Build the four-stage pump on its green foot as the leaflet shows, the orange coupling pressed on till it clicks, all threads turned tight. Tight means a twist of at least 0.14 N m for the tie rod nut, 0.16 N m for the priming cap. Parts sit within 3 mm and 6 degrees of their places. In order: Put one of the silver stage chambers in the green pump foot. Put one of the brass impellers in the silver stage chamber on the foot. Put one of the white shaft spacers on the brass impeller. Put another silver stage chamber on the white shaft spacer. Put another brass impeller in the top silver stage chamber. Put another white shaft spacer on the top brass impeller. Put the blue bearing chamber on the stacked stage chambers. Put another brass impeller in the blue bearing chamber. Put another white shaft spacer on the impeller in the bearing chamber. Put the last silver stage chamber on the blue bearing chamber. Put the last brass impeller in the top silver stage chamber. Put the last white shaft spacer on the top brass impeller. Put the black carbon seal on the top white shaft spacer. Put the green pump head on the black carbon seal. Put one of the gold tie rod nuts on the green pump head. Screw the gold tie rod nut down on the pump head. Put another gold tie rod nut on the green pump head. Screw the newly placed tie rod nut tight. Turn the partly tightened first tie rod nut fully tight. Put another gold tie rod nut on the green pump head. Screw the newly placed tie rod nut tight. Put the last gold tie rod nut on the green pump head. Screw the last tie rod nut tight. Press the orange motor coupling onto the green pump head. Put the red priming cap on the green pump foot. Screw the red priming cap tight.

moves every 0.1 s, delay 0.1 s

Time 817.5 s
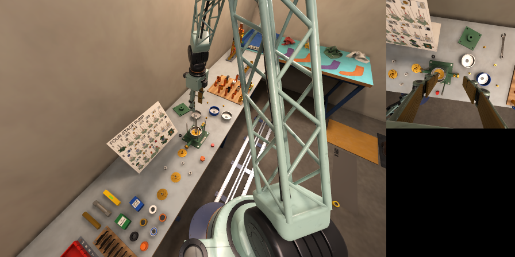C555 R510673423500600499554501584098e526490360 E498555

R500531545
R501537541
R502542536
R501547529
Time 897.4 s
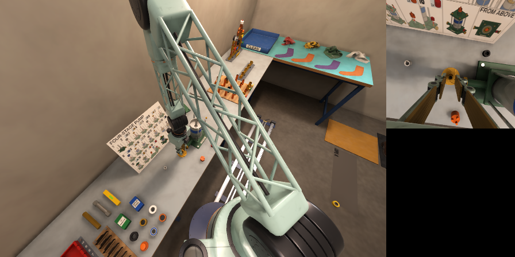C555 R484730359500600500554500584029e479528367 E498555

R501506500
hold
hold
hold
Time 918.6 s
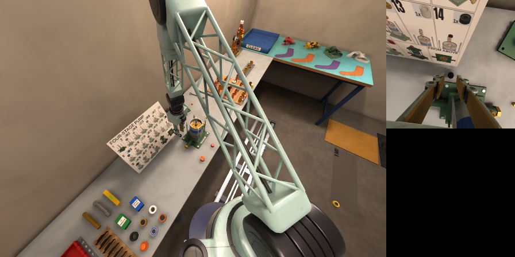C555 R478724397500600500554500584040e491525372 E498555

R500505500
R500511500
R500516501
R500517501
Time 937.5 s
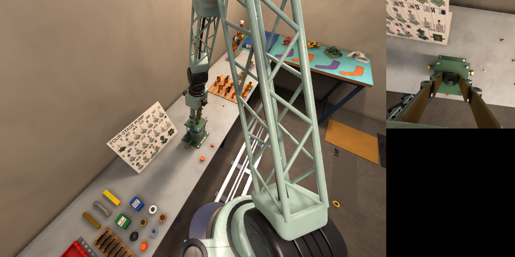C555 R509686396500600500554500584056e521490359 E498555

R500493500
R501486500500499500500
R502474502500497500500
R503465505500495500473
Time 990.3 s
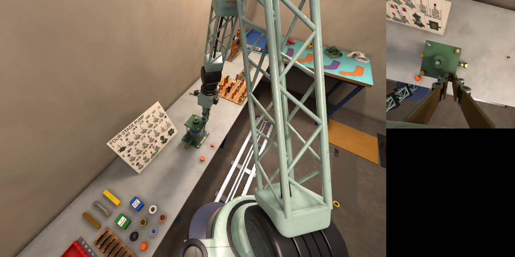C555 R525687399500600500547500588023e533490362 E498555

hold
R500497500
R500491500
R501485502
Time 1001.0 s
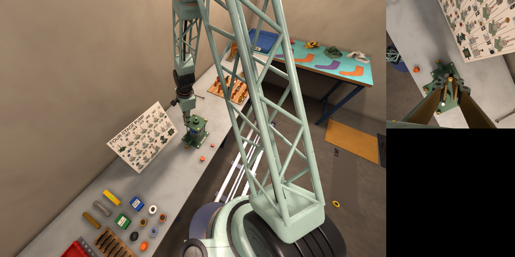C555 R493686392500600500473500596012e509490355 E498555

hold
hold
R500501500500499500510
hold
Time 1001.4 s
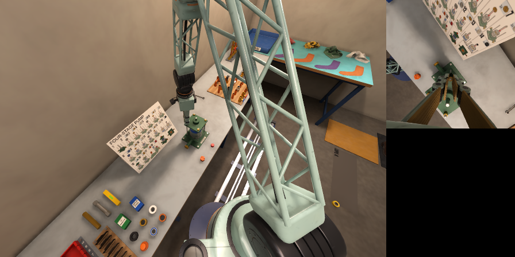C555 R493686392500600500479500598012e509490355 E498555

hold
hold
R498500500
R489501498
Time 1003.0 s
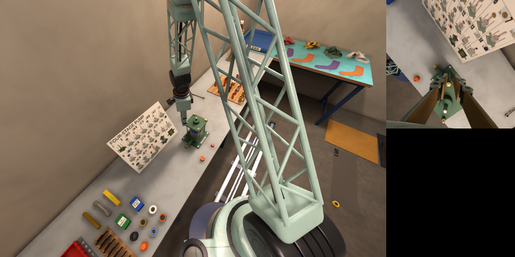C555 R489686391501600500479501598022e506491353 E498555

R534500505
R525500510
R504500512
R477501507
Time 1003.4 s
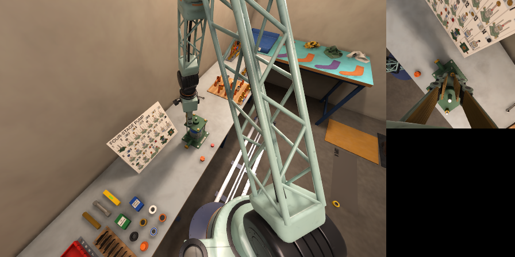C555 R497686394499600501479499598022e512491357 E498555

R467501496
R475499490
R497499487
R523500493
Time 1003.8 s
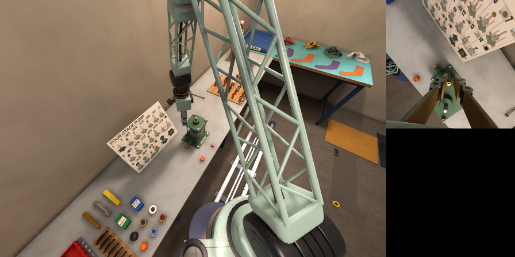C555 R489687391501600500479501598022e505491353 E498555

R534500505
R525501511
R504500512
R478500506
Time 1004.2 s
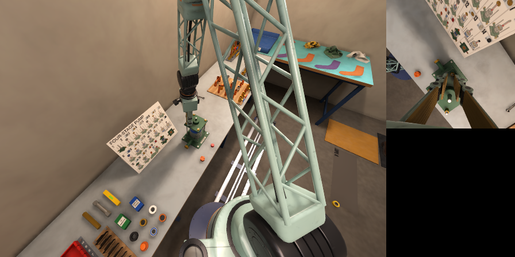C555 R497686394499600500479499598022e512491357 E498555

R466500495
R475499489
R497500487
R523500494
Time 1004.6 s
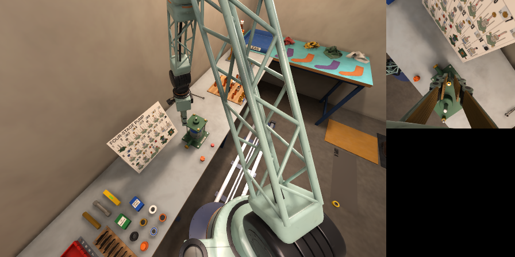C555 R489687391501600500479501598022e505491353 E498555

R534500505
R525501510
R504500512
R478500507
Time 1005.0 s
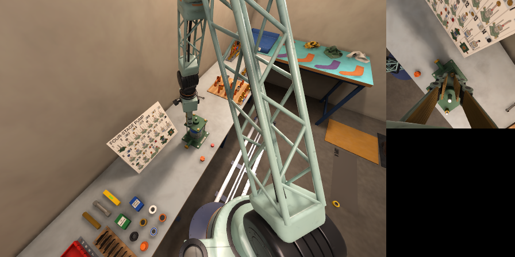C555 R497686394499600501479499598022e512491357 E498555

R467500496
R475499494
R493500494
R510500497
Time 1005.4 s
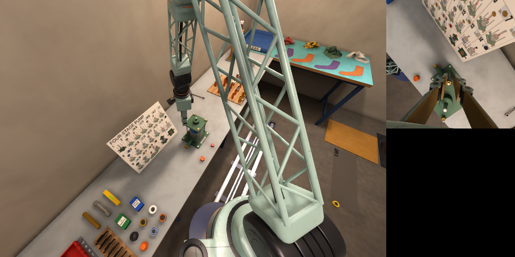C555 R489686392501600500479500598022e505491354 E498555

R516500502
R511500503
hold
hold
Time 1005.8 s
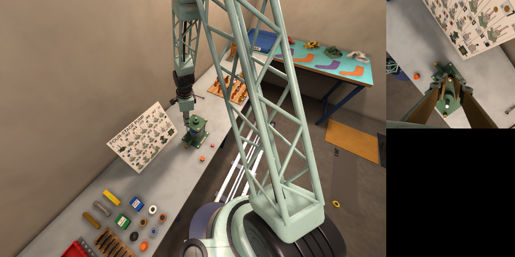C555 R493686392500600500479500598022e509491355 E498555

hold
R500500500500498500500
R500500500500496500500
R500500500500496500478
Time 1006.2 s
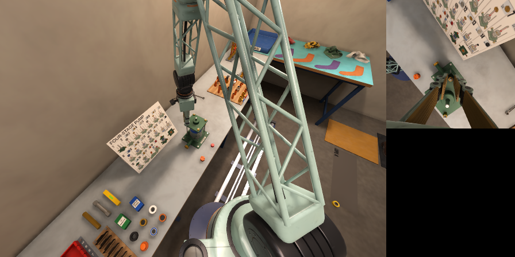C555 R493686392500600500477500597022e509491355 E498555

hold
hold
hold
hold
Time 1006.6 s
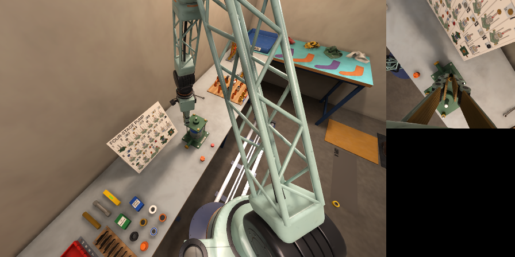C555 R493686392500600500474500597012e509491355 E498555

hold
R500500500500510500500
R500500500500526500500
R500500500500538500500
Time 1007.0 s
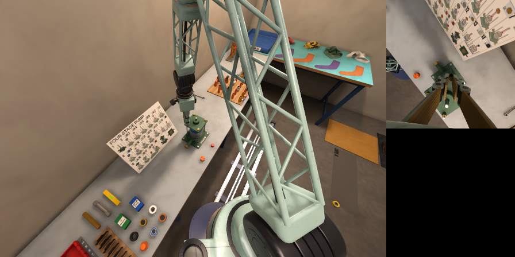C555 R493686392500600500485500599012e509491355 E498555

R500500500500541500500
R500500500500542500500
R500500500500542500500
R501500500500542500500
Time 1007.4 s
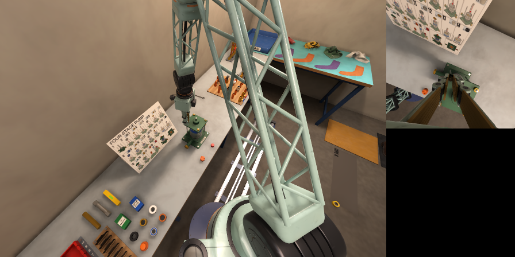C555 R493686392500600500544500590013e509491355 E498555

R501500500500539500500
R500500500500525500500
hold
hold
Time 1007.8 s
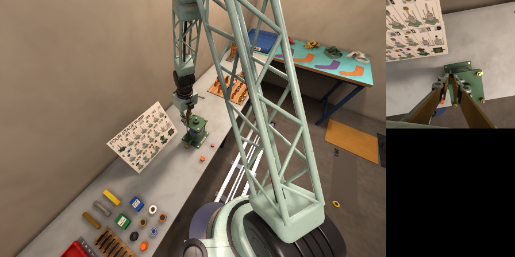C555 R493686392500600500579500561013e508491355 E498555

hold
R500500500500500500510
R500500500500500500509
hold
hold
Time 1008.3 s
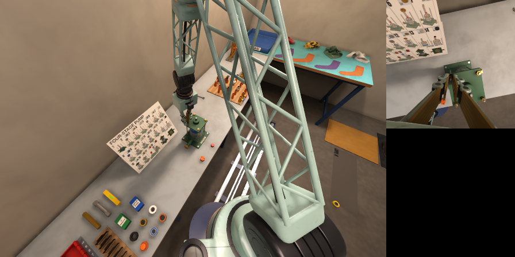C555 R493686392500600500579500561019e508491355 E498555

hold
hold
R500496500
R500490500
R502481497500501500500
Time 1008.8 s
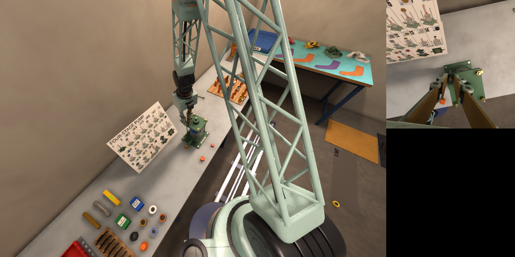C555 R493685392500600500579500561022e509489353 E498555

R505473492500505500500
R512473481499509500528
R521481467499511500500
R526493459499512500500
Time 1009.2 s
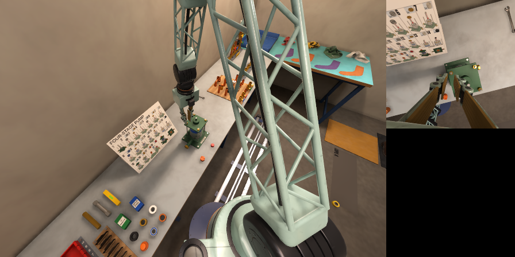C555 R497675386500600501585500553022e514479345 E498555

R528504455500513500500
R528514455499513500500
R526522457498513500500
R525529461498513499500
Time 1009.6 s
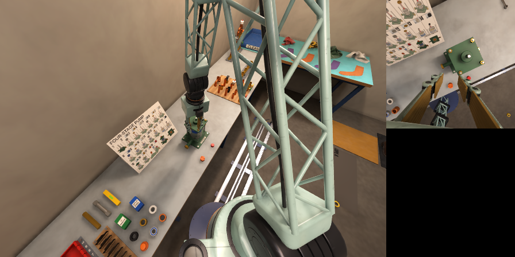C555 R510679365499600501594501533050e518478345 E498555

R522536464498513499500
R518541469498513500500
R517546474499513500500
R513548481499513499500
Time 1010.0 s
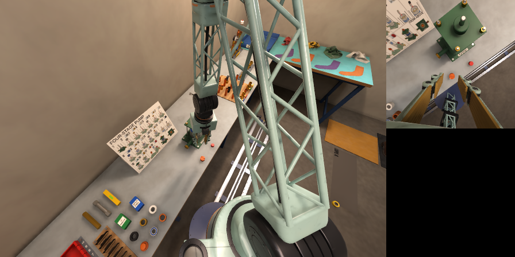C555 R518694352499600501599501516050e516494361 E498555

R508550486499512499500
R505544492499510499500
R503533496500508499500
R501522498500505500500
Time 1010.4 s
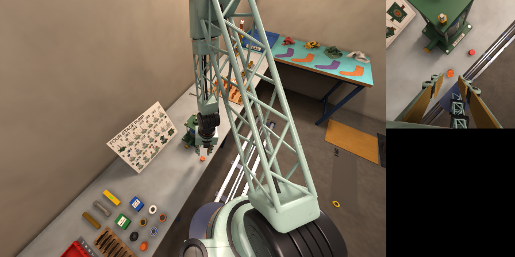C555 R522714347500600500600500499050e512517376 E498555

R500515499
R500509500
hold
hold
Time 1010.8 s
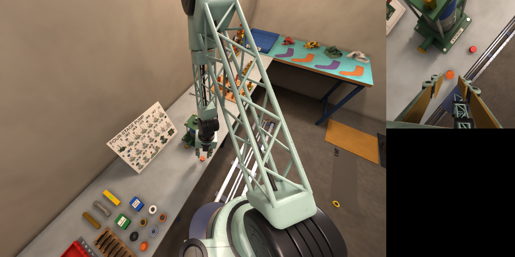C555 R522720347500600500600500496050e511522379 E498555

R500500500
hold
R500503500500499500500
R499508500500498500500
R498514501500497500500
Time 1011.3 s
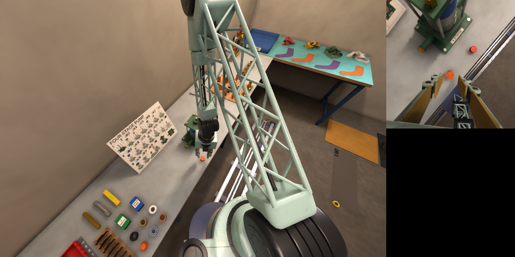C555 R522721347500600500600500497050e511524380 E498555

R498518501501497500500
R499518501501497500500
R500517500
R500515500500500500500
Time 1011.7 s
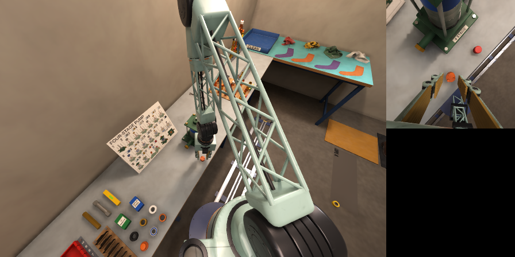C555 R521728347500600500600500502050e509533384 E498555

R500513500
R500508500
hold
R500501500
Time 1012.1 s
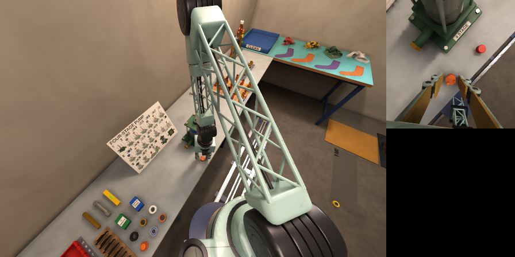C555 R521733347500600500600500501050e508538385 E498555

hold
R500500500500500500460
R500499500500500500460
R500500500500500500460
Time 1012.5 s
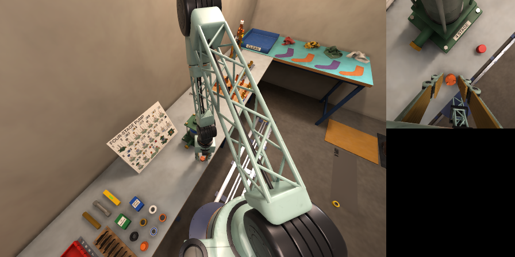C555 R521733347500600500600500501050e508538385 E498555

hold
R500500500500500500468
hold
hold
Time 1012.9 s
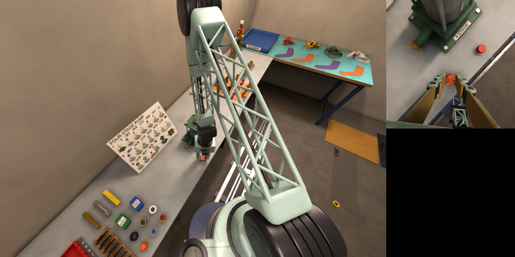C555 R521733347500600500600500501032e508538385 E498555

hold
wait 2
R500493500
R500485500500499500500
R500473501500493500500
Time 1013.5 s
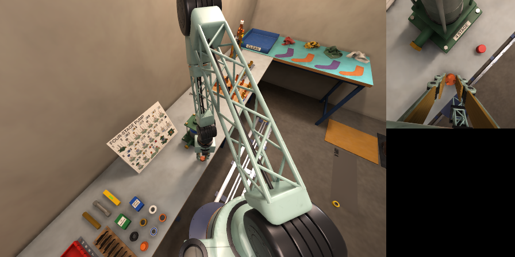C555 R521731347500600500600500501032e508534384 E498555

R499462504500488500500
R498453507499485500500
R497450511499483500500
R496450516499482499500
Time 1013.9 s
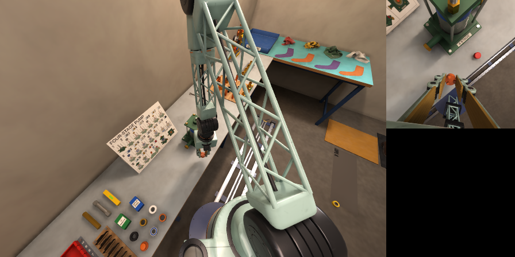C555 R520714349499600501598500520032e513511373 E498555

R495451520500482499500
R494452525500482500500
R494455528500482500500
R493457531500482500500
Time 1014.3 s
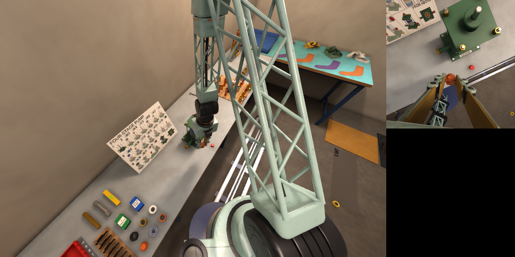C555 R518692358500600500589500546032e519487356 E498555

R491459534500483500500
R490461537500483500500
R491464540500482500500
R490469543501482500500
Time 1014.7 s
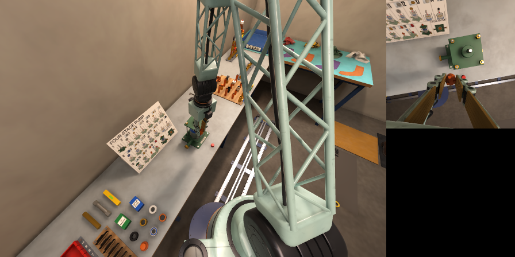C555 R514675373500600499573500568032e524475344 E498555

R489475545501483500500
R490486542501485500500
R492498536501487500500
R495510524502490501500
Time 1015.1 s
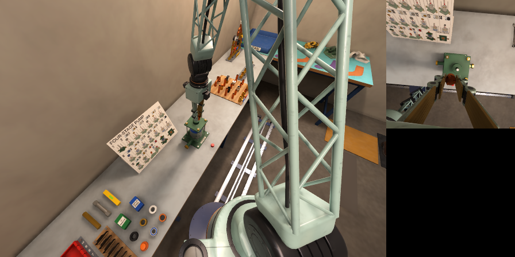C555 R510665391501600498554501584032e525475344 E498555

R497517511502493501500
R499516504
R500512501
R500506500
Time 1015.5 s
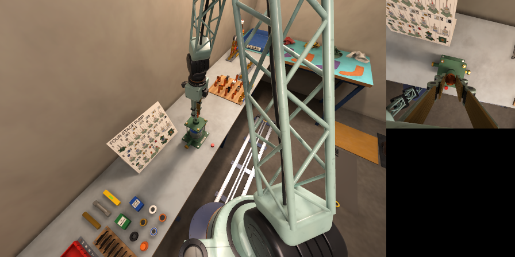C555 R509672396500600500547500588032e524480349 E498555

R500502500
hold
hold
R500503500500498500500
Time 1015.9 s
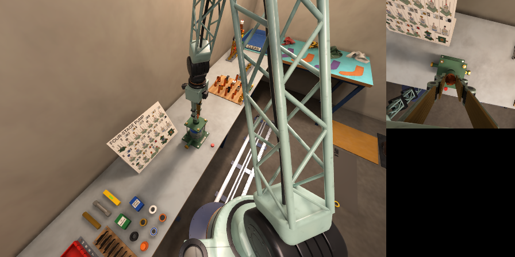C555 R509673396500600500547500588032e523480350 E498555

R500507500500497500500
R500509501
R500509500
R500510500
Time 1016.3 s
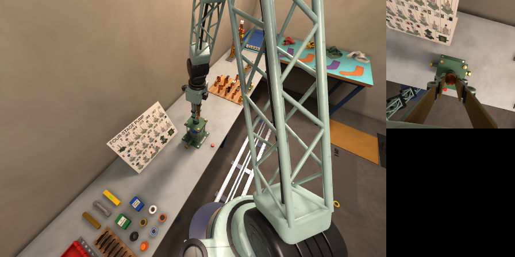C555 R509676396500600500544500590032e523482352 E498555

R500512500
R500515500
R500516500
R500516500
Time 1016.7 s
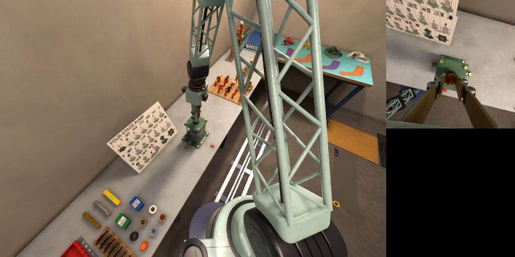C555 R509678396500600501544500590033e522484354 E498555

hold
R500509500
hold
hold
R500505500
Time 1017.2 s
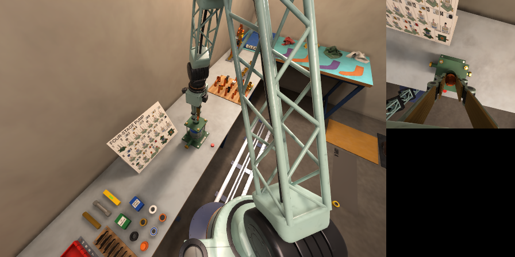C555 R509679396500600500544500590032e522485354 E498555

R500502500
R500499500
R500497500
R500496500
hold
hold
R500498500
R500499500500500500514
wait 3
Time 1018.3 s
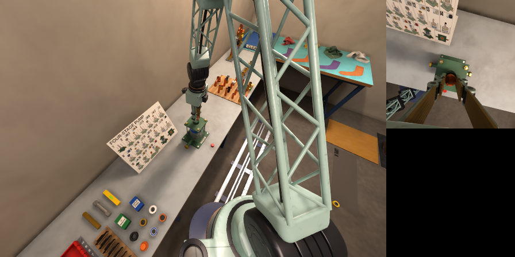C555 R509679396500600500544500590036e522485354 E498555

hold
R500501500
R500500500
R500494500
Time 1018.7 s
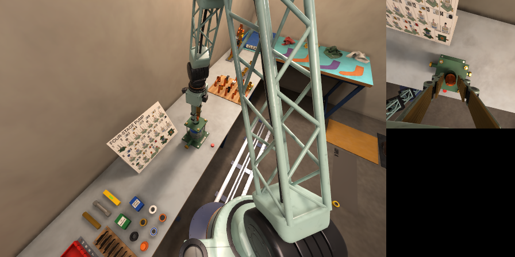C555 R509679396500600500544500590046e522485354 E498555

R501486499500499500500
R503478497500495500500
R508475495500490500496
R521482486499482499500
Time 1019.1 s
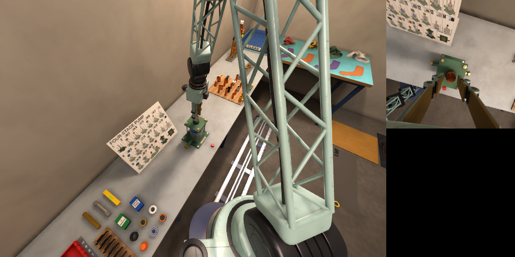C555 R511671395500600501537499593046e525478348 E498555

R533492478499475499500
R539507475500472500500
R540520474500470500500
R536532477499469499500
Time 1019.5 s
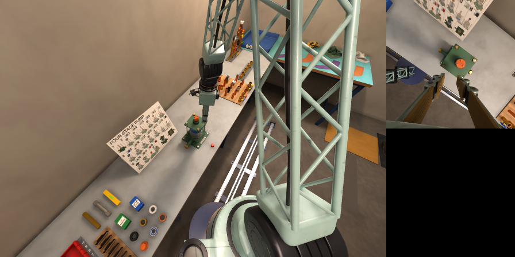C555 R528674383499600501490499600042e535476348 E498555

R530539480499469499500
R524545484499470499500
R519547487500470499500
R513546491500471499500
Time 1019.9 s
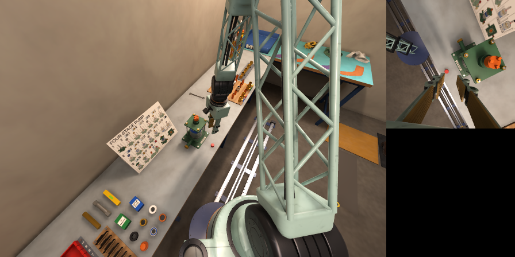C555 R538691377500600500452500588042e540490362 E498555

R509544493500473500500
R507544497500473500500
R505546498500473499500
R503541498500477499500
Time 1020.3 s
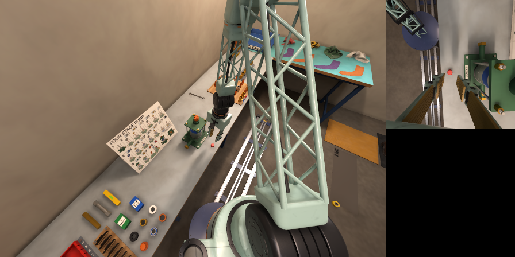C555 R541712375500600499420500560042e541509378 E498555

R502531499501484500500
R500520499501491500500
R499513500
R499508500
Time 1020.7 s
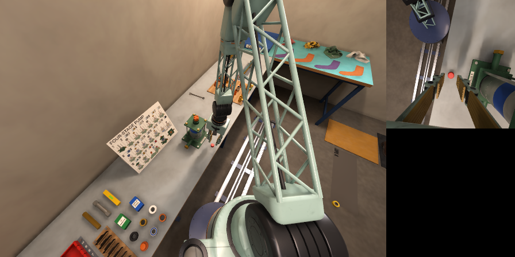C555 R541722375500600500411500546042e541520384 E498555

hold
hold
R500501500
R501507501
R500513501
